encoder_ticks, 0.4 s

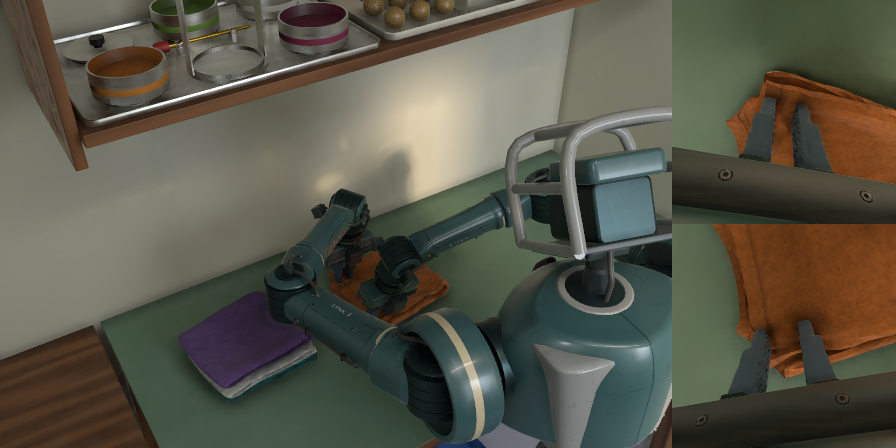R joints 91 -7 -104 81 -107 74 -95, 458 125 21, 33 4 -94, 13 -99 1, 27. L joints 84 25 -91 70 -102 78 53, 601 144 22, 18 1 -98, 12 -99 1, 17. Torso joints 311. Base. Camera -557 597 1075, 75 -29 -59, -38 -92 -4
3080,1972,870,2970,830,2893,963,27,3001,2328,1014,2839,886,2934,2654,17,311,0,0,2048

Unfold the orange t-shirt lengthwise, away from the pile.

3077,1959,869,2954,830,2892,961,8,2999,2331,1011,2834,885,2934,2647,9,311,0,0,2048
